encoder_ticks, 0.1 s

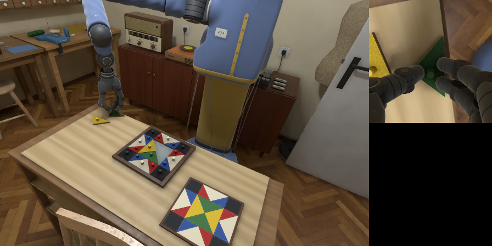R joints 110 69 -127 122 -71 -3 -21, 575 -460 48, 0 0 -100, -95 32 0, 17, tips 0 -20 177, 15 18 178, -15 19 178. Torso joints 687. Base. Camera 1279 177 663, -76 -25 -60, -38 92 9
3305,2829,599,3432,1242,2010,1810,17,0,-20,177,15,18,178,-15,19,178,687,0,0,2048

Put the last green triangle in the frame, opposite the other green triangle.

3296,2829,598,3429,1250,2003,1806,7,0,-14,177,15,13,178,-15,14,178,687,0,0,2048
